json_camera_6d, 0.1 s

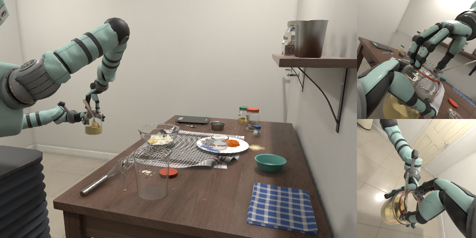R -399 -43 1315, 0 97 23, -80 -14 59, 53, tips 13 10 105, 18 75 105, 3 75 105. L -392 4 1325, 71 34 -62, -70 26 -67, 80, tips 11 13 102, 17 -83 105, 2 -76 108. Camera 468, 0 -97 -24
{"right": {"position": [-0.399, -0.043, 1.315], "rotation": [-0.602, 0.183, -0.777, -0.798, -0.143, 0.585], "gripper": 0.053, "thumb": [0.013, 0.010, 0.105], "index": [0.018, 0.075, 0.105], "middle": [0.003, 0.075, 0.105]}, "left": {"position": [-0.392, 0.004, 1.325], "rotation": [0.065, -0.905, -0.421, -0.699, 0.260, -0.666], "gripper": 0.080, "thumb": [0.011, 0.013, 0.102], "index": [0.017, -0.083, 0.105], "middle": [0.002, -0.076, 0.108]}}

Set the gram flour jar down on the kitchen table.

{"right": {"position": [-0.399, -0.044, 1.316], "rotation": [-0.603, 0.184, -0.776, -0.798, -0.144, 0.586], "gripper": 0.038, "thumb": [0.017, 0.052, 0.090], "index": [0.017, 0.045, 0.100], "middle": [0.004, 0.059, 0.102]}, "left": {"position": [-0.393, 0.004, 1.325], "rotation": [0.065, -0.903, -0.424, -0.699, 0.262, -0.666], "gripper": 0.079, "thumb": [0.012, 0.012, 0.102], "index": [0.017, -0.083, 0.106], "middle": [0.002, -0.077, 0.108]}}
